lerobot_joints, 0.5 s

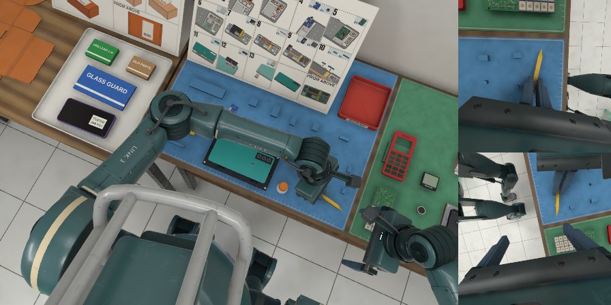R joints 82 93 -76 134 109 -81 -49, 292 -290 99, 1 33 -94, 100 -1 0, 110. L joints 82 -7 -92 79 -92 69 -18, 375 -194 15, -8 -33 -94, -97 22 0, 7. Torso joints 318. Base. Camera 128 -62 949, 26 12 -96, 40 -92 -1
{"right_j1.pos": 81.5, "right_j2.pos": 93.4, "right_j3.pos": -76.1, "right_j4.pos": 134.1, "right_j5.pos": 108.7, "right_j6.pos": -80.6, "right_j7.pos": -49.2, "right_grip.pos": 100, "left_j1.pos": 81.5, "left_j2.pos": -6.8, "left_j3.pos": -91.6, "left_j4.pos": 79.2, "left_j5.pos": -92.0, "left_j6.pos": 69.0, "left_j7.pos": -18.0, "left_grip.pos": 6, "t1.pos": 317.6, "forward.pos": 0.0, "left.pos": 0.0, "turn_left.pos": 0.0}

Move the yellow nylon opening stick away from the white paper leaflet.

{"right_j1.pos": 81.5, "right_j2.pos": 93.4, "right_j3.pos": -76.1, "right_j4.pos": 134.1, "right_j5.pos": 108.7, "right_j6.pos": -80.7, "right_j7.pos": -49.2, "right_grip.pos": 100, "left_j1.pos": 81.6, "left_j2.pos": -6.8, "left_j3.pos": -91.6, "left_j4.pos": 79.2, "left_j5.pos": -92.0, "left_j6.pos": 69.0, "left_j7.pos": -18.0, "left_grip.pos": 20, "t1.pos": 317.6, "forward.pos": 0.0, "left.pos": 0.0, "turn_left.pos": 0.0}
